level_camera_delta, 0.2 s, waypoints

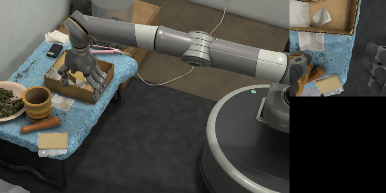R -148 1249 1287, 0 100 0, 94 0 -33, 106, tips 0 -65 176, 30 64 178, 0 63 178, -30 64 178. Camera 1372, 5 71 71, 100 -7 0

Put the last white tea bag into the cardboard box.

R500511499500500500501t500499500i500501500m500501500r500501500
